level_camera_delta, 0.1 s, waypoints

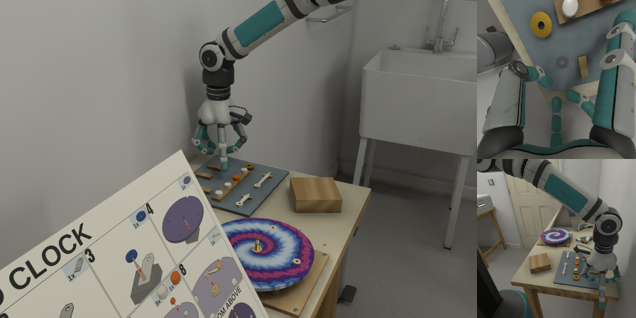R -47 493 1064, 0 100 0, -99 0 16, 31, tips 0 -24 133, 109 -35 133, 14 19 133, -14 19 133, -113 -36 129. Base. Camera 524, 0 43 90, 100 -1 0

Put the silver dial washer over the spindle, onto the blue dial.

R501498499500503500499t500500499i504499496m500500500r500500500l501500500
